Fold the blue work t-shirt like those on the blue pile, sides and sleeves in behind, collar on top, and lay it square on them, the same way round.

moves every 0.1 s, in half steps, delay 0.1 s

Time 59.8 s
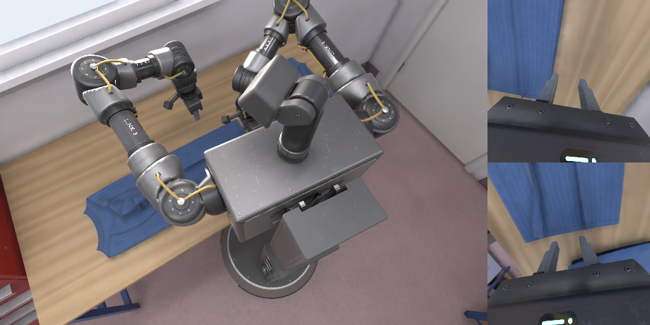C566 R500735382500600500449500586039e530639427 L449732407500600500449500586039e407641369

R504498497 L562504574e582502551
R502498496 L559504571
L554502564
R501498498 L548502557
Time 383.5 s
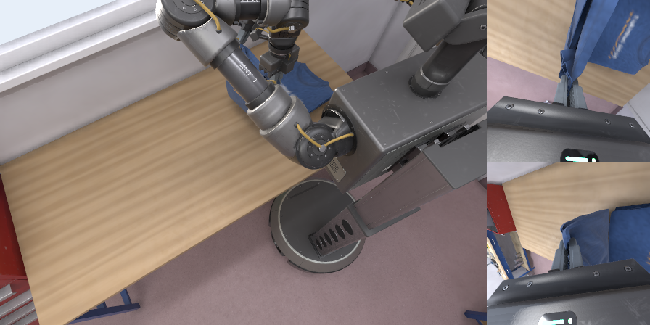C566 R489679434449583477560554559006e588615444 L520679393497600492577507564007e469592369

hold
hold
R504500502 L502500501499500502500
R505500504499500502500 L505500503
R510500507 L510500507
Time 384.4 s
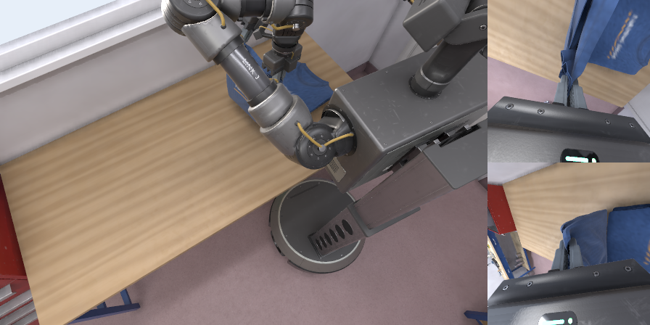C566 R491679436448582477560554559006e591616446 L522679395495600492577509563007e472592373

R528512525 L531510524499500506500
R530516526 L532514525498500508500e550494544
R528518525 L530518526498500508500e555486538
R529522523 L529522523499500506500e558484532
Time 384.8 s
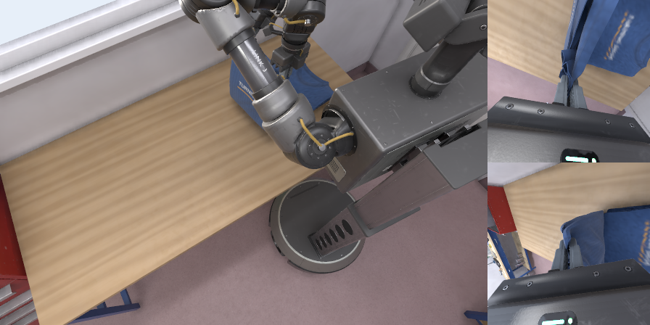C566 R497682441447581476559556559006e598618453 L528682400490599491576514563007e483591383

R529524523 L529522523499500506500e551492532
R527526522 L527524522e543504534
R525526521 L527526522
R524528523 L526528524501500503500
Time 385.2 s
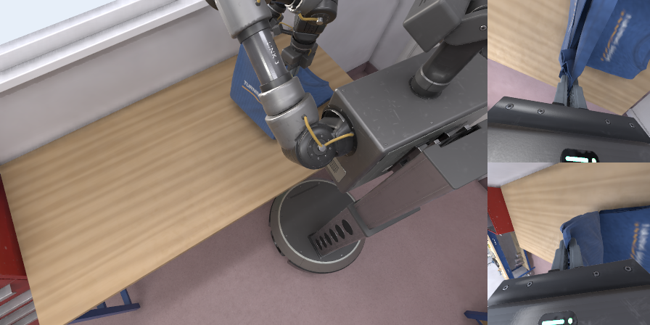C566 R502687445447581476559556559006e603620457 L534686405487599490576517563007e492591390

R525530521 L525530521
R525530521 L525530521
R526528519 L526528519
R524528519 L525528521
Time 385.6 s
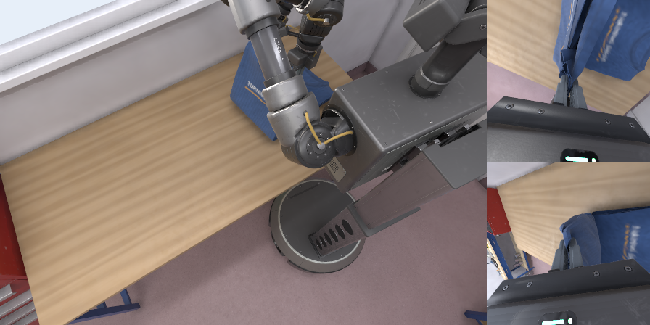C566 R507693450447581476559556559006e607624460 L539692409485598490576517563007e498595396

R523528520 L525530521
R522530519 L525530521
R523530520 L526530519
R523530520 L523530520
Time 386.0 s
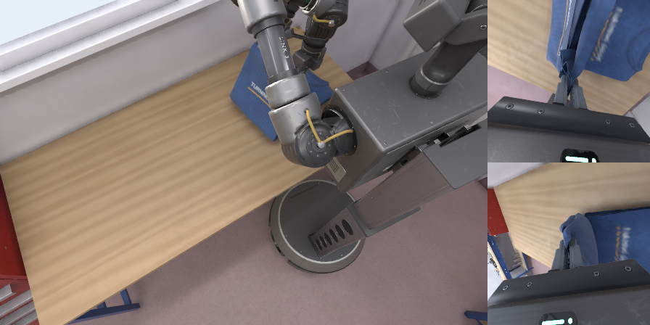C566 R512698453447581476559556559006e611627463 L544698413486598490576517563007e503600402

R523530518 L524530519
R519528516 L521526517
R516524512 L519524516
R514518511 L514520511
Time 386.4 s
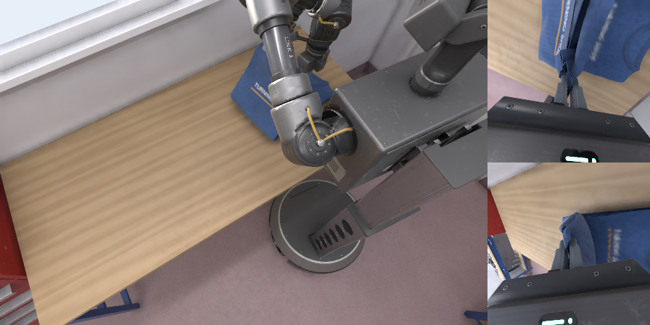C566 R516704457447581476559556559006e614631465 L548704417485598490576517563007e508605406

R513516511 L512516508
R507512508 L508510506
R505508504 L506508505
hold
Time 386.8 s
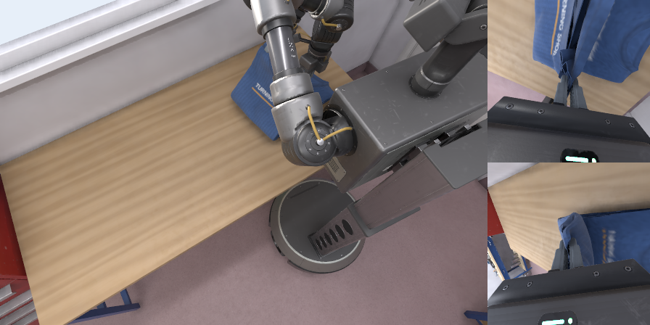C566 R518707459447581476559556559006e615632466 L550707419486598491576517563007e510607407

hold
hold
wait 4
R504502502 L502500501
R506504505 L505504504
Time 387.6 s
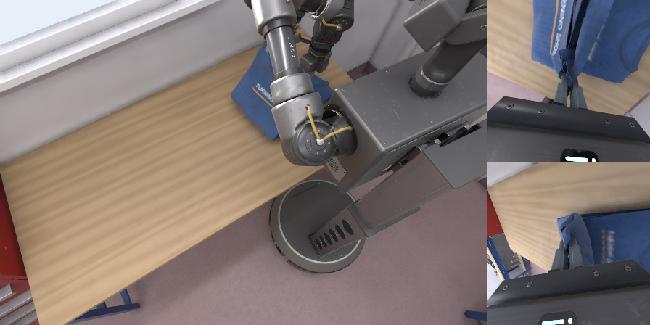C566 R518707459447581476559556559006e616632466 L550707419486599491576517563007e510607408

R509508509 L510508507
R514510511 L514512511
R519516516 L519516516503500499500
R522518519 L523518518
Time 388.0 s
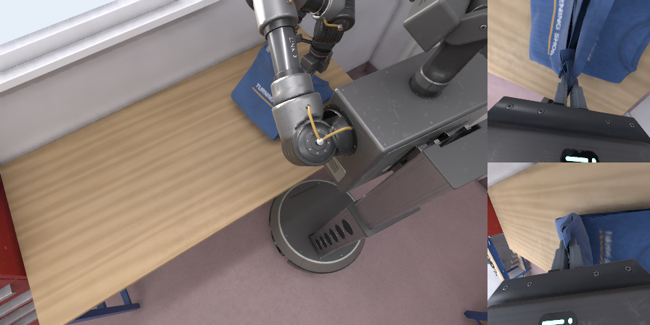C566 R520709461447581476559555559006e618634467 L552709421486599491576517563007e513609409

R523522520e517506506 L525522521502498496500e523514511
R527526522 L529524523e527518513
R529528523 L528528525502500496500e527522513
R529528523500498500500 L529528523504500497500e524526514
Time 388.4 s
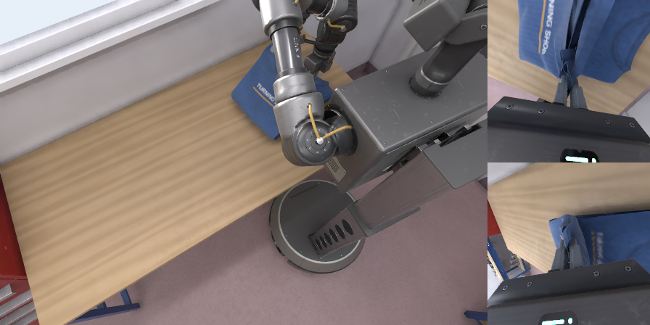C566 R525714465447581476559556559006e621636469 L557714425487599492575515564007e518613412

R527528522 L528528525504500497500
R525528521 L527528522504500497500
R525530521 L527530522503500495500
R525532521 L527530522503500495500
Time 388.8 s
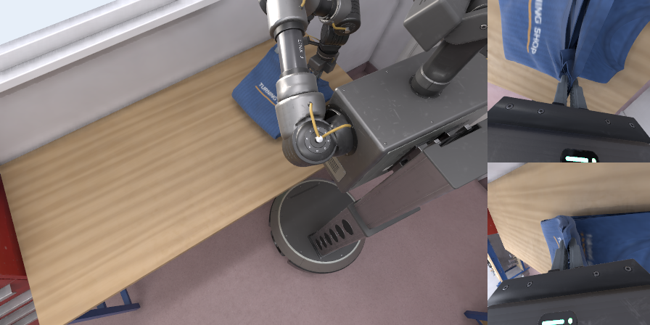C566 R530718469447581476558555559006e624638470 L562719429489599493576513564007e521617414

R525532521 L525532521503500495500
R525532521 L525532521504500495500
R523534520 L525534521504500495500
R523534520 L525534521504500495500
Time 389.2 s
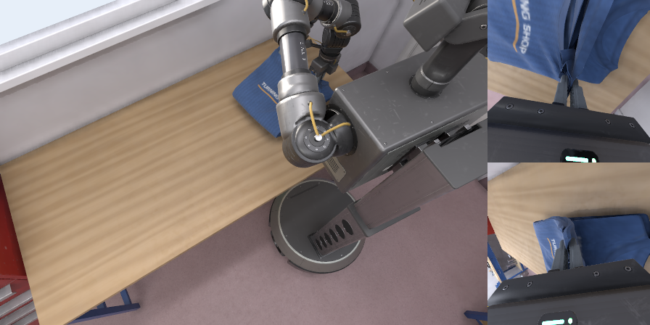C566 R535725473447581475558556559006e627642471 L567725433492600495576509564007e524623416

R522534519 L524534519503500495500
R523534518 L523534518503500495500
R519532516 L519534516
R517530515 L517530515504500497500
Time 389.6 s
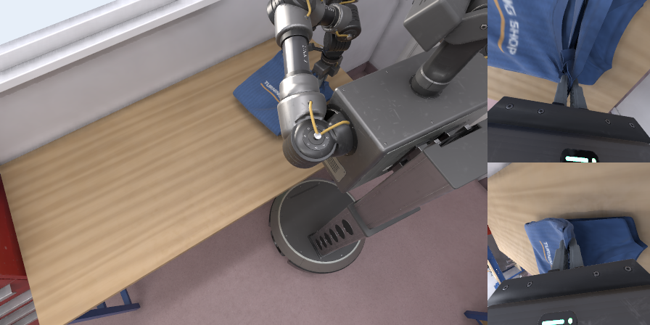C566 R539732477447581475558556559006e629646472 L572732437496600497576505564007e528629418

R514526511 L514526511504500497500e506536505
R511522510 L511520510e500536504
R508514506 L508516506
R505510504 L505510504501500498500
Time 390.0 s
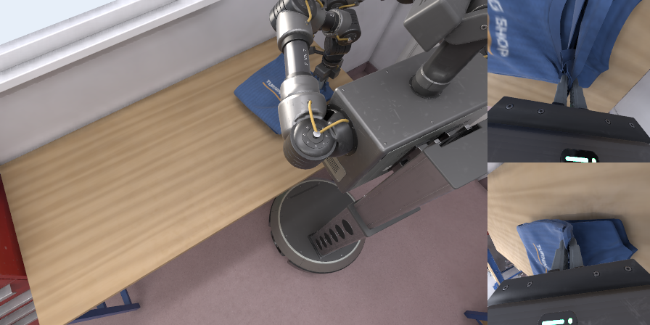C566 R542737479447581476558556559006e631650472 L575737440497600499576503564007e529637419

hold
hold
R500500500
hold
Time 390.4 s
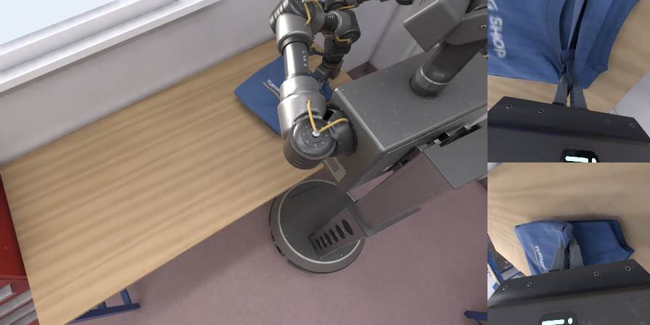C566 R543738480447581476558555559006e631651472 L575738440498600499576502564007e529637419

hold
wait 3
R502500501 L502502501
R504504502 L504504502501500498500
R507506503 L507508503
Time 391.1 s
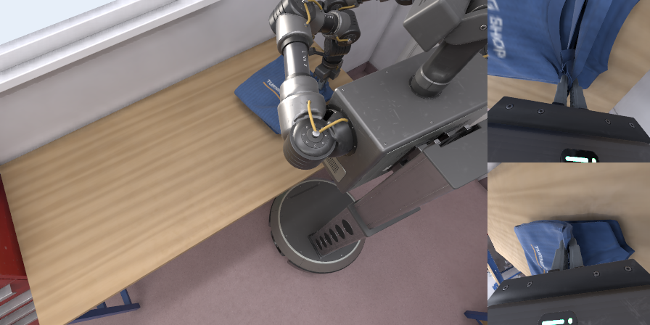C566 R543739480447581476558555559006e631651472 L576739440498600499576502564007e529638419

R509510504 L507510503
R510510507 L510512503501500498500
R513512506 L510512503
R513510506 L511512505
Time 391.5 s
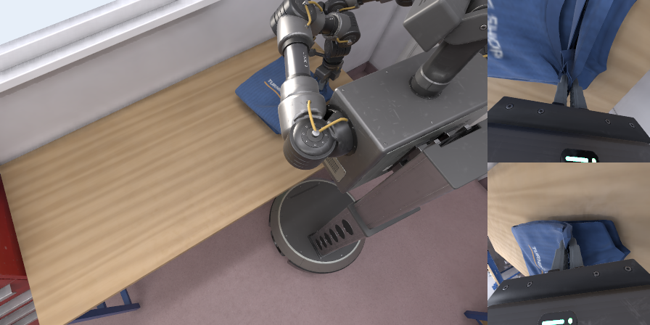C566 R545741481447581476558555559006e632652472 L577741441499600499576501564007e530640419

R511512505 L511510505501500498500
R510512507500502500500 L511510505
R510512507 L509510504e499518502
R508508506 L507510503501500498500e500522500
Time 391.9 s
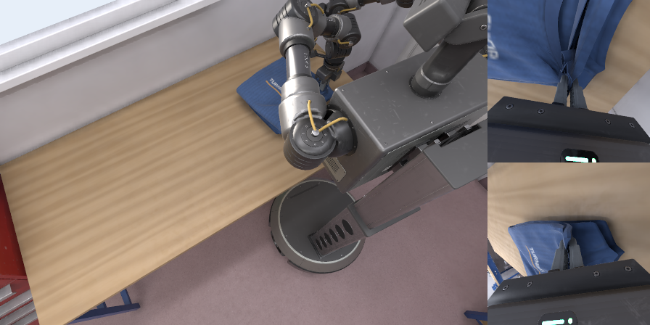C566 R547743482447581476559555559006e633654472 L579743442499600500577501564007e532642419

R505506503 L505508503e495518502
Le495510502
L502502501503500499500
hold
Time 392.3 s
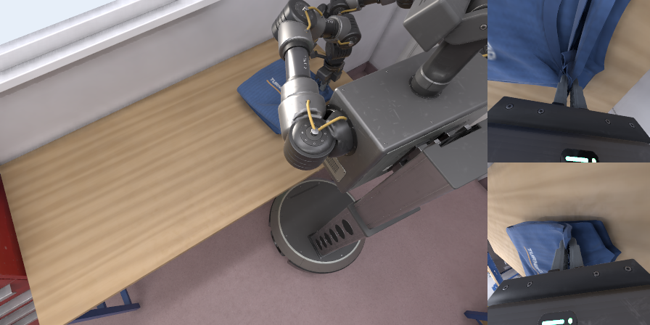C566 R547744482447581476559555559006e634654472 L579744442500600500577500564007e531644419

hold
hold
R503496504501500498509 L504500502501500498508
R506494505501500498515 L505498503501500498513
R507492508 L507496503502500496500
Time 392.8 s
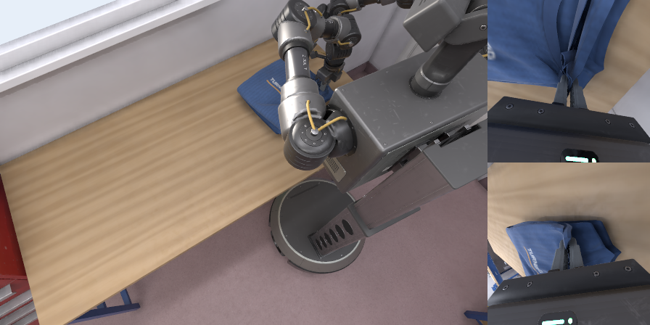C566 R548743483448582476559555559019e634653472 L580744443500600501577499564009e531644419

R508494506500498500505 L506496505502500496511
R508492506 L505494504502500496500
R506492505500500500506 L505494504502500496506
R506492505 L506494505502500496500
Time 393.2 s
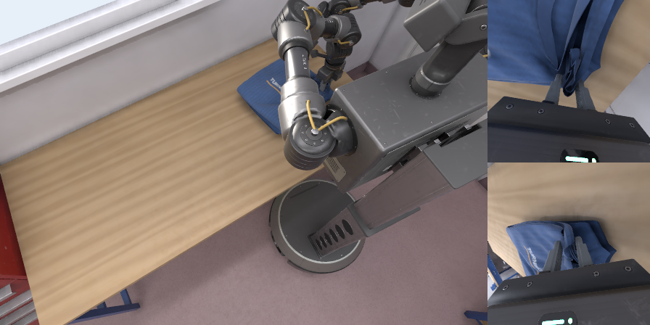C566 R549742484448582476559555559032e635652473 L581743444502600502577497564032e531644419

R508492506500500500507 L508494506502500496507
R510492507501500498500 L508494506503500495500
R509494509501500498506 L508494506503500495506
R507494508 L508496506503500495500
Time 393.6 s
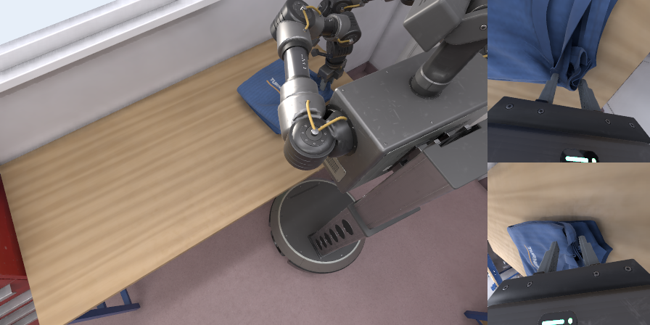C566 R551741486448582476559554559045e636651473 L582742445505600503576494564045e530644419

R508494506501500498507 L508494506503500495507
R508492506 L508494506
R508492506501500498506 L508494506502500496506
R508492506 L508494506503500495500
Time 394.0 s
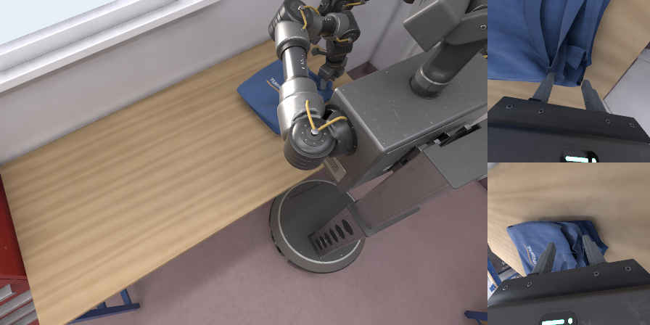C566 R553739487449583477560553560058e637650473 L584741446508600505576491564058e529644419

R509492509501500498507 L505494507504500495507
R509492509 L505494507504500495500
R508494506501500498500 L508494506
R505496503
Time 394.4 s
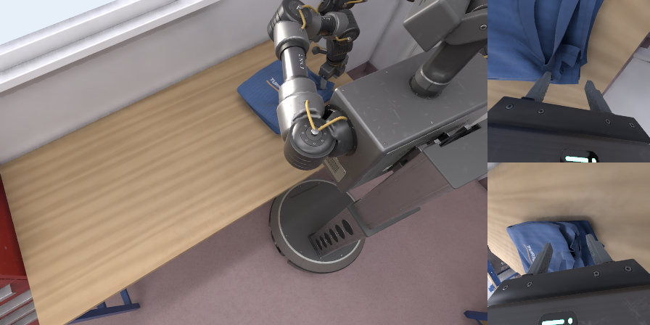C566 R554738488450583477560553560065e637649473 L585740447511599507576487564065e528644419

R502498501 L504498502501502498500
hold
hold
hold
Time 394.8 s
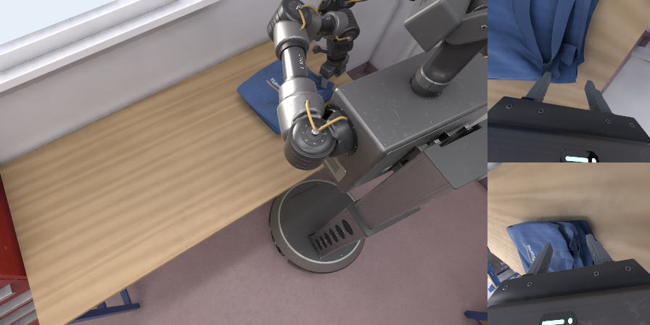C566 R555738489450584477561552560065e637648473 L586739448512599507576486563065e528643419

hold
R502500501 L502500501
L505500503501498498500
R504498502 L508500506
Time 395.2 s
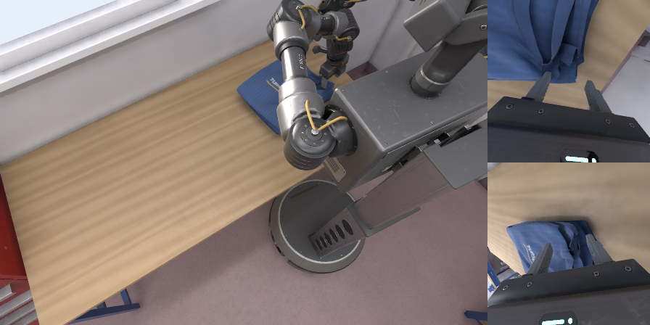C566 R555738489450584477561552560065e637648473 L586739448513599507576486563065e528644419

R505496503 L510500507502500496500
R509492504501500498500 L514498509503500495500
R510490507 L514498511505500494500
R510486507 L515496514506500492500
